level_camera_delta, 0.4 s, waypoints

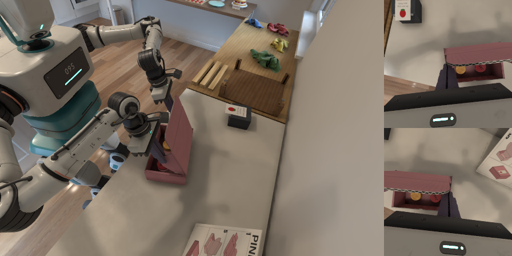R -60 565 319, 34 94 -4, -17 1 -99, 2. L -32 564 543, 34 94 -4, -9 -1 -100, 2. Base. Camera 740, 6 77 64, 100 -8 0

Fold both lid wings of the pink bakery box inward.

R476530502495499467499 L476528504497501467498 B500500500
